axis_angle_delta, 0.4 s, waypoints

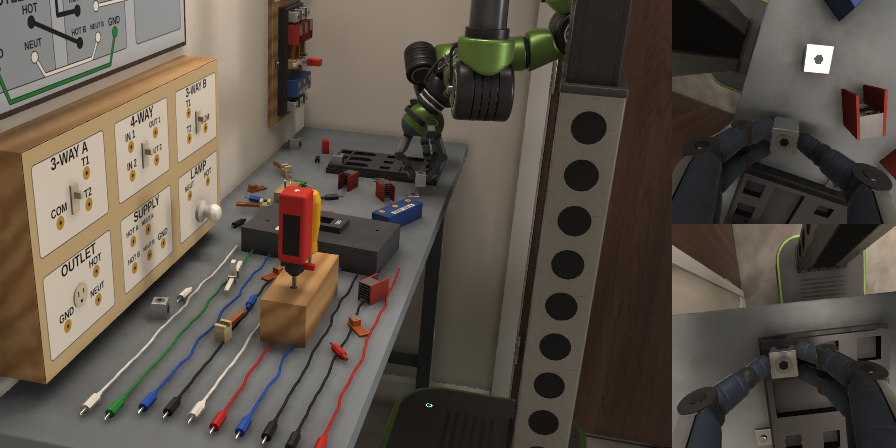R 206 -244 894, -17 4 -98, 1 100 4, 20, tips 0 -19 146, 12 18 146, -12 18 146. L 208 -55 904, -3 -2 -100, 96 28 -3, 20, tips 0 19 145, 12 -17 147, -12 -18 146. Base. Camera -35 1703 1492, 22 -90 -38, -97 -25 4

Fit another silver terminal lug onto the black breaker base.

right position: 0.0 0.0 -0.1; gripper: 1.9; thumb: 0.0 -0.1 0.0; index: 0.0 0.1 0.0; middle: 0.0 0.1 0.0
left position: 0.0 0.0 0.6; rotation: 0.99 0.14 0.02 0.1; gripper: 0.5; thumb: 0.0 -0.8 -0.2; index: 0.0 0.6 -0.2; middle: 0.0 0.6 -0.2
base: 0.0 0.0 0.0
